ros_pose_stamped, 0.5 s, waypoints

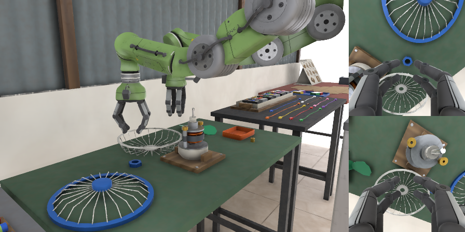R 496 -5 927, 1 0 -100, -48 88 0, 27, tips 18 -22 147, 18 22 147, -18 22 147, -18 -22 147. L 511 195 905, 1 0 -100, 79 62 1, 28, tips 18 22 146, 18 -22 147, -18 -22 146, -18 22 147. Base. Camera -148 732 1143, 65 -73 -23, -75 -66 -1
right_pose: {position: {x: 0.4963, y: -0.0046, z: 0.9271}, orientation: {x: -0.246, y: 0.969, z: 0.000, w: 0.005}}
right_gripper: {position: 0.0274}
right_thumb: {thumb_x: 0.0181, thumb_y: -0.0217, thumb_z: 0.1469}
right_index: {index_x: 0.0184, index_y: 0.0217, index_z: 0.1465}
right_middle: {middle_x: -0.0184, middle_y: 0.0221, middle_z: 0.1469}
right_ring: {ring_x: -0.0184, ring_y: -0.0219, ring_z: 0.1466}
left_pose: {position: {x: 0.5105, y: 0.1951, z: 0.9047}, orientation: {x: 0.437, y: 0.900, z: 0.002, w: 0.003}}
left_gripper: {position: 0.0279}
left_thumb: {thumb_x: 0.0184, thumb_y: 0.0219, thumb_z: 0.1463}
left_index: {index_x: 0.0184, index_y: -0.0220, index_z: 0.1467}
left_middle: {middle_x: -0.0184, middle_y: -0.0219, middle_z: 0.1465}
left_ring: {ring_x: -0.0184, ring_y: 0.0220, ring_z: 0.1465}
base: {forward: 0.0000, left: 0.0000, turn_left: 0.000}

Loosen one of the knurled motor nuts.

right_pose: {position: {x: 0.4204, y: 0.0611, z: 0.9381}, orientation: {x: -0.413, y: 0.911, z: 0.001, w: 0.000}}
right_gripper: {position: 0.0273}
right_index: {index_x: 0.0184, index_y: 0.0216, index_z: 0.1465}
right_middle: {middle_x: -0.0184, middle_y: 0.0223, middle_z: 0.1468}
right_ring: {ring_x: -0.0184, ring_y: -0.0220, ring_z: 0.1466}
left_pose: {position: {x: 0.4425, y: 0.2256, z: 0.9486}, orientation: {x: 0.699, y: 0.715, z: 0.002, w: -0.002}}
left_gripper: {position: 0.0280}
left_thumb: {thumb_x: 0.0184, thumb_y: 0.0220, thumb_z: 0.1463}
left_index: {index_x: 0.0184, index_y: -0.0215, index_z: 0.1467}
left_middle: {middle_x: -0.0184, middle_y: -0.0219, middle_z: 0.1464}
left_ring: {ring_x: -0.0184, ring_y: 0.0216, ring_z: 0.1465}
base: {forward: -0.0001, left: 0.0000, turn_left: 0.000}
